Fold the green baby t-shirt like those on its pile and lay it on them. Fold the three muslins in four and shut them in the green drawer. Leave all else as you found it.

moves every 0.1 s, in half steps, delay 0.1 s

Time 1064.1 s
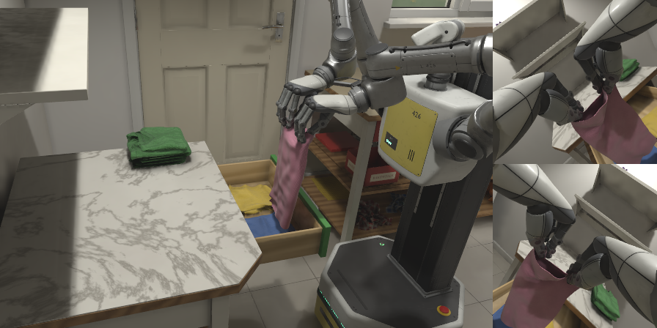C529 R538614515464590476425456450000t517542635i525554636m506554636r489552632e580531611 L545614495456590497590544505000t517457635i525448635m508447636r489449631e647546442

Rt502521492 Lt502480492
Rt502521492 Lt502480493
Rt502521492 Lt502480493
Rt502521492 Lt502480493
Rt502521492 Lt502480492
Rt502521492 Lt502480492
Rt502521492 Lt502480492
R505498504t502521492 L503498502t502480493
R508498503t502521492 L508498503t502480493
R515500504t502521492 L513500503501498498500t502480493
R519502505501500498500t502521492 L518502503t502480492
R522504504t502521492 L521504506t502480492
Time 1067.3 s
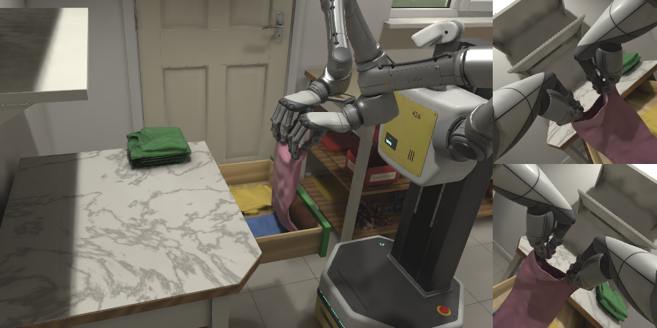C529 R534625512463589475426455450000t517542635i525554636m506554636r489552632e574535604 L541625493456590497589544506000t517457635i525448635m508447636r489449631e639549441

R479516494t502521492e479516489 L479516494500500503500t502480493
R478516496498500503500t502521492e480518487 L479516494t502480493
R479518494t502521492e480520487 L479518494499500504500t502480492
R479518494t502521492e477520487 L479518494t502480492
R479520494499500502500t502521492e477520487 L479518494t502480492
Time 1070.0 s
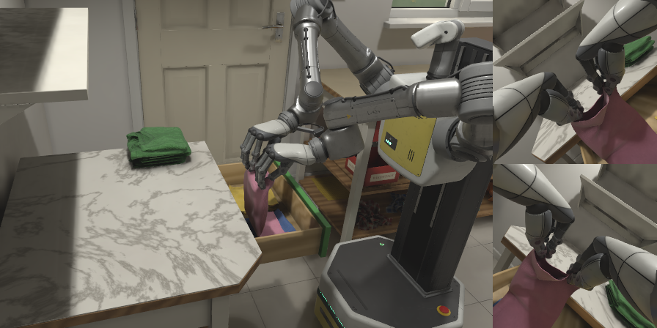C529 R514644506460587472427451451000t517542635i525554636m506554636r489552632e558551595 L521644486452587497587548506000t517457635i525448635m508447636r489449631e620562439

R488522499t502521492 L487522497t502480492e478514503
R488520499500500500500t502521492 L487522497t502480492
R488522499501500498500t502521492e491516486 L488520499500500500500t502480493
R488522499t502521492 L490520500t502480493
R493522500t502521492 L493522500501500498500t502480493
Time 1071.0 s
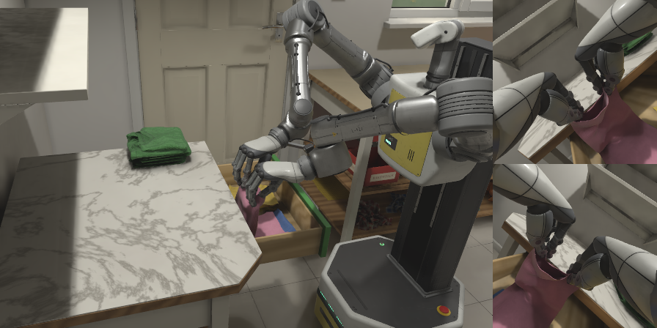C529 R510657505463589475426455450000t517542635i525554636m506554636r489552632e552560590 L517657485455589497589545506000t517457635i525448635m508447636r489449631e612570439

R515528507503498492500t502521492 L514526508500502493500t502480493
R515526507505498494500t502521492 L514526508502502491500t502480492
R517524508505498494500t502521492 L517524508502500491500t502480492
R517524508505498494500t502521492 L517522508499500492500t502480492e487500510
R517524508506500492500t502521492 L517522508500502490500t502480493e487498513
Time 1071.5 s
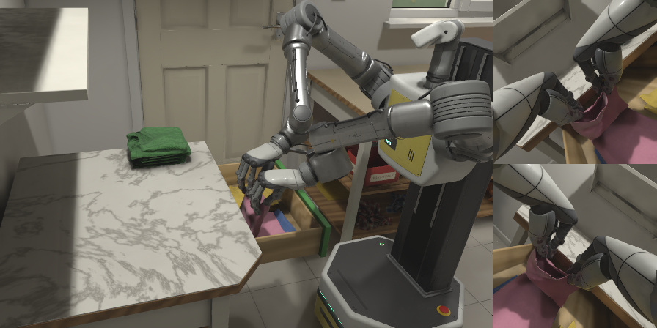C529 R514665506469593478424462447000t517542635i525554636m506554636r489552632e550563589 L521665487462593498592538505000t517457635i525448635m508447636r489449631e609571440

R517522508506500492500t502521492 L516522509500502490500t502480493
R518520509504498491500t502521492 L517520508500502490500t502480493
R520520510504498491500t502521492 L521522509500502490500t502480492
R518520509506498492500t502521492 L520520510500502490500t502480492
R520520507506498492500t502520492e504502485 L520520510500500490500t502480492
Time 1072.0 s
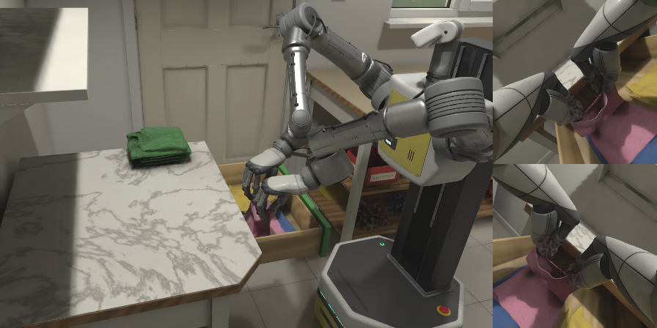C529 R519670508476595482422470445000t517542635i525554636m506554636r489552632e550564588 L525670489470595499595530503000t517457635i525448635m508447636r489449631e608571442

R520520507506498492500t502520492 L518518509501502488500t502480492
R521518509507498490500t502520493 L518518509500502487500t502480493
R520518510507498490500t502521493 L518518509499502489500t502480493
R518518509506498492500t502521493 L520518510500502490500t502480493
R520518507506496492500t502520492 L521518509501504488500t502480492
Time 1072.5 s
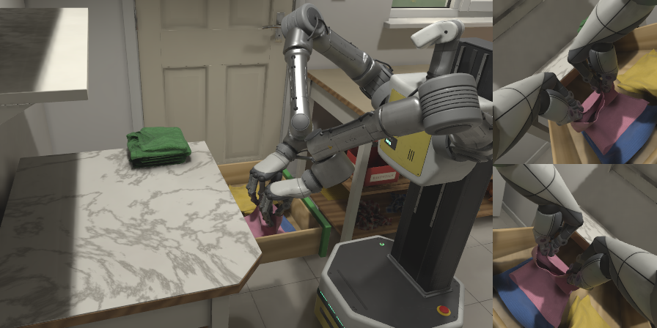C529 R524676510484598488421479442000t517542635i525554636m506554636r489552632e551564585 L530676491479598499598521502000t517457635i525448635m508447636r489449631e606570444

R520516507507496490500t502520492 L520518507500504487500t502481492
R520516507507498490500t502520492 L518516509499504489500t502481492
R518514509506498492500t502520493 L518514509500502490500t502480493
R517514508506498492500t502520493 L517514508500502490500t502480493
R517514508506498489500t502520493 L515514507501502488500t502480493
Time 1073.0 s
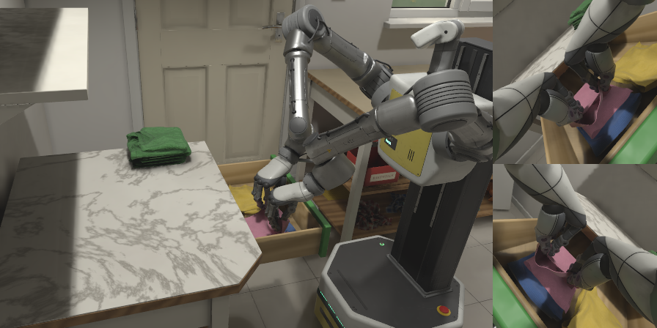C529 R529681511491599493422489439000t517542635i525554636m506554636r489552632e552564583 L535681492489599500599511500000t517457635i525448635m508447636r489449631e604570446

R515514507506498489500t502520493 L515512507500502487500t502481493
R515512507507498490500t502520493 L515512507500500487500t502481492
R515510507506498492500t502520492 L515510507500502490500t502481492
R514506505505498494500t502520492 L514508505499502492500t502481493e487492520
R509504504504500495500t502520493 L509504504499500494500t502480493e490492520
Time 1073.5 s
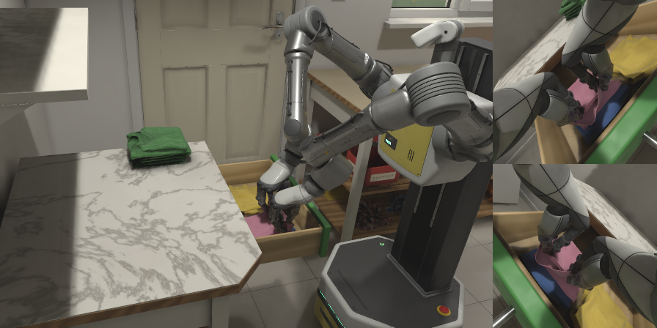C529 R533684513500600498422499437000t517542635i525555636m506554636r489552632e553564580 L539684494498600501600502498000t517457635i525448635m508447636r489449631e601568450

R505502504502500497500t502520493 L508504503499500494500t502480493
Rt502520493 Lt502480493
Rt502520493 Lt502481493
Rt502520493 Lt502481493
Rt502520493 Lt502481492
R502498504t502520492 Lt502481492
Rt502520492 Lt502481493
R504498505t502520493 L504498501t502481493
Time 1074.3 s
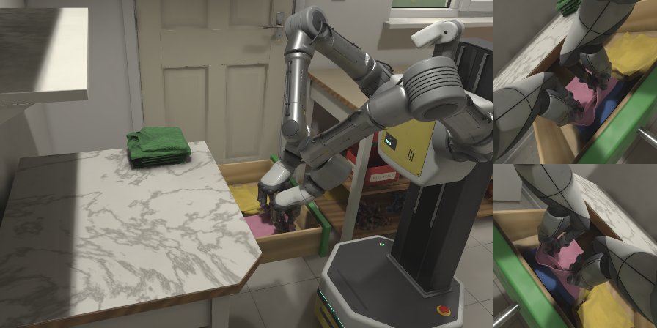C529 R534685513502600500422501437000t517542635i525555636m506554636r489552632e553564580 L540685494502600501600498498000t517457635i525448635m508447636r489449631e600566453

R506500505501500498500t502516494i498490496m500496498r500502500 L507498500t502484494i498507497m499504497r500498500
R508500506t501510497i499495498m500499499r500503500 L509498502t501490497i499503498m499502498
R507498508501500498500t500501499i499504500m500504500r500508500 L510498503501500498500t500499499i499495500m499495499r500493500
R508496509501500498500t501503499i499501499m500501499r500504500 L510498503t500497500i499497501m499498500r500497500
R507496510501500496500t500499500i499503499m500504500r500505500 L509498502501500496500t500500499i499492501m499495500r500495500
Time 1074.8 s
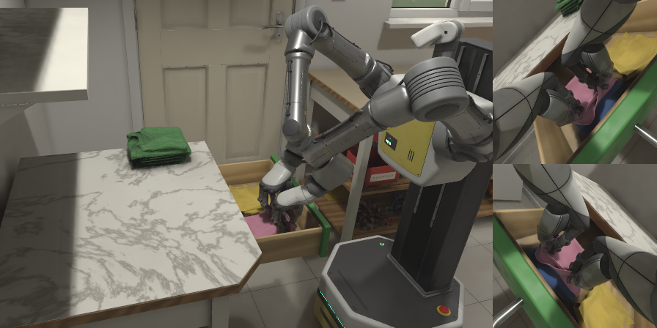C529 R535685514503600501422503437000t517543634i525558636m506557636r489558632e554563580 L542685494502600501600498498000t517457635i525443636m507444635r489444631e601566452

R507496510502500494500t500499500i499501499m500502500r500501500e494500511 L507496500500500493500i499497499m500498500r500498500e499496504
R507494510502500494500t499496500i499505499m500505500r500504500e489504517 L506492502t499504499i499493498m500495499r500495500e501498498
R510490507502500494500t500499500i500501500m500501500r500501500e487504520 L505490504502500497500t500502500i500500499m500499500r500498500e505500494
R510484507t499497500i500503500m500504500r500504500e491500518 L506486505502500497500t499504500i501498500m500496500r500496500e506496495
R507480508500500497500t500499500m500501500r500502500e499492514 L508480503501502496500i501499500r500497500e510494493
